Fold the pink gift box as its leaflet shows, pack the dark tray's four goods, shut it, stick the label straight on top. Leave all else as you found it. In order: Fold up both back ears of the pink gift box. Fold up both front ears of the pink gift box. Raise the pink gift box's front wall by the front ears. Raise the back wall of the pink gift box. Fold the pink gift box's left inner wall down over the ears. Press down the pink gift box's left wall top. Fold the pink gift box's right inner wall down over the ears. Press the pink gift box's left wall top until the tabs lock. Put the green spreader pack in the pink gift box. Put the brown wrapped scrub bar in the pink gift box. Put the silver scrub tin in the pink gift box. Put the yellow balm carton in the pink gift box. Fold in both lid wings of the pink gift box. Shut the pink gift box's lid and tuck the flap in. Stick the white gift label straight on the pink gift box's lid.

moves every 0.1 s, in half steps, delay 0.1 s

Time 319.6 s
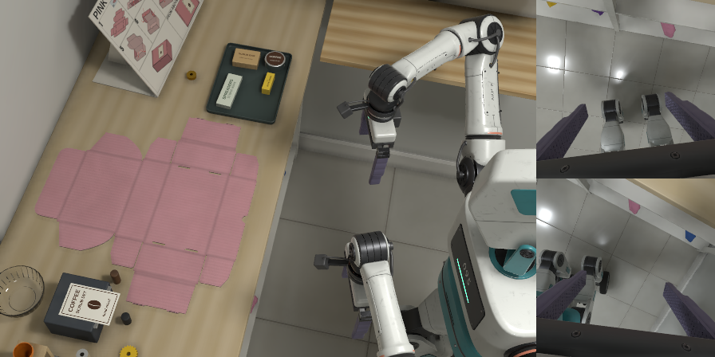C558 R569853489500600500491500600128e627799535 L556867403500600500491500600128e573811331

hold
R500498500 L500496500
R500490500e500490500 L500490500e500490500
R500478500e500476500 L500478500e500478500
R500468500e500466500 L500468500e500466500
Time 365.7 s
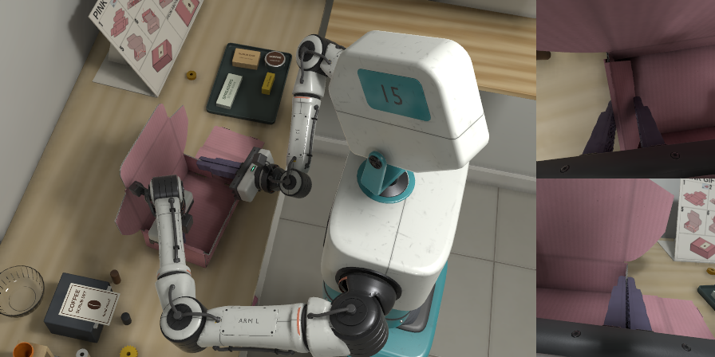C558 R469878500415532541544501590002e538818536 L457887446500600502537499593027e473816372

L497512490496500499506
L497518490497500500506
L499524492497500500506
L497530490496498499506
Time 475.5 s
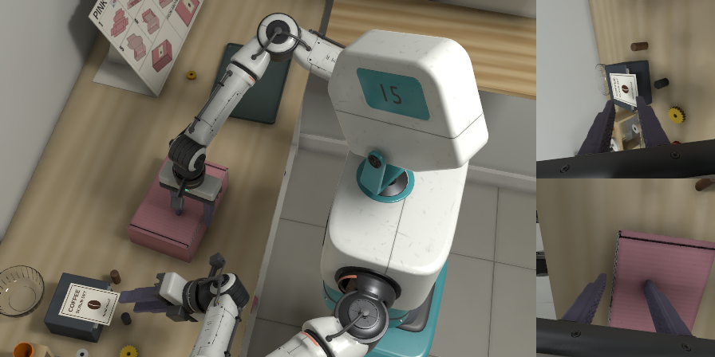C558 R468875460499600500407499537063e514778512 L437859400420558517556582488035e481789322

hold
R500480500 L493520500
R500458503498502499460 L487538501
R499444514498506499460 L486544502
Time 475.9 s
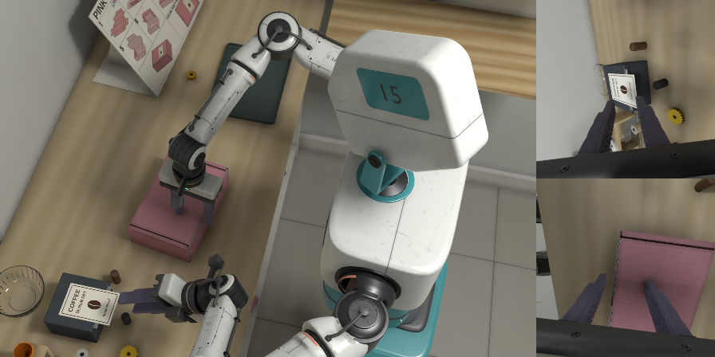C558 R468870460499600500407500538063e515776513 L436864400420558517556582488035e480791322

R501444530496512499460 L488540503500500500497
R500452562490528500500e541476556 L482534504e498524506
R502460590486542499500e557482575 L476526505e496518505
R502462603484546498478e566492580 L475516507e494506508
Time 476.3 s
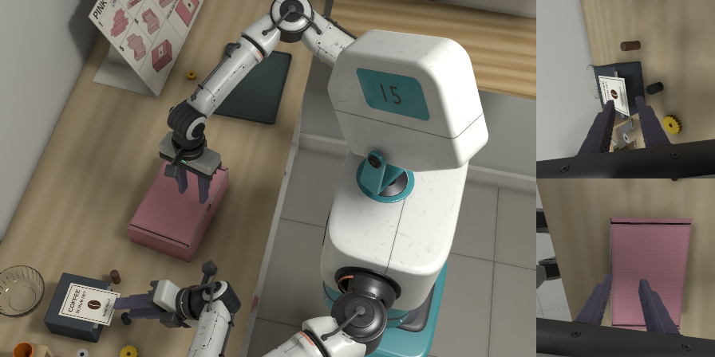C558 R468859473499600493417503556024e524771524 L431871401420558517556582488033e479796325

R503462606484546498500e571498573 L474508506500502500495
R501462604483546500500e571502566 L474504506
R502464603484546498500e566504555 L472502505
R503464606486546499500e565504547 L475498507
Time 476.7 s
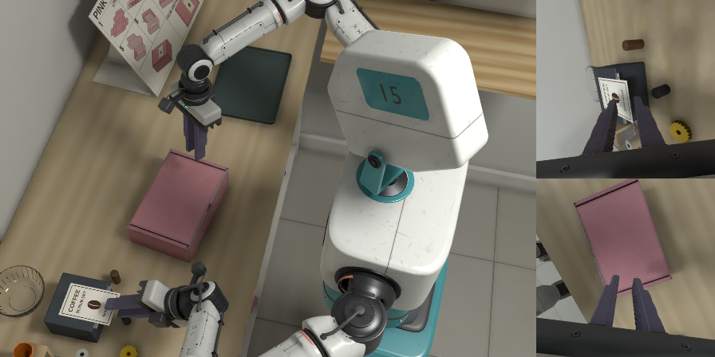C558 R468852493495598482438511578022e536771537 L426872402420558517556582488028e478796325

R501466597486544499500e559504538 L481496506
R502478558491528499500 L486496502
R502494518 L494500501500500500472
L498502499
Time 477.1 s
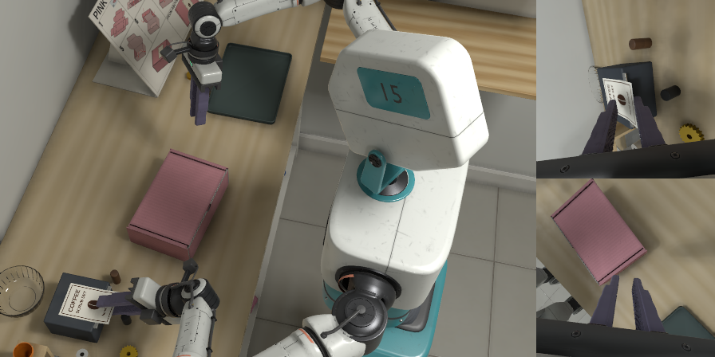C558 R469846510490596475460519590022e547771545 L422872403420558517556582488028e478795327

hold
hold
hold
hold
